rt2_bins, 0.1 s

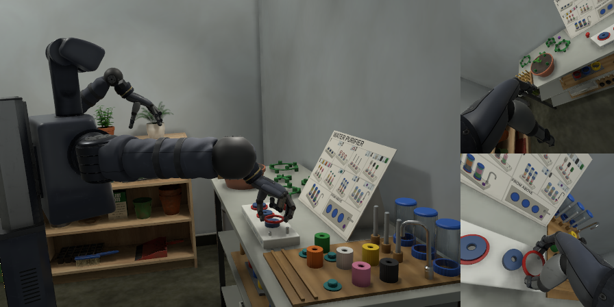R 537 -282 74, 0 0 -100, 80 -61 0, 53, tips 16 11 124, 24 79 126, 6 79 125, -10 42 56, -22 41 51. L 404 378 313, 0 0 -100, -98 18 0, 96, tips 15 12 123, 21 -106 124, 4 -106 125, -13 -107 122, -28 -104 102. Base. Camera -161 -1180 502, 51 83 -20, 84 -53 -5

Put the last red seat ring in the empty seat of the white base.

0 132 136 125 128 128 128 153 128 128 128 128 128 128 128 128 128 128 128 128 128 128 128 128 128 128 128 128 128 0 128 128 128 128 128 128 128 128 128 128 128 128 128 128 128 128 128 128
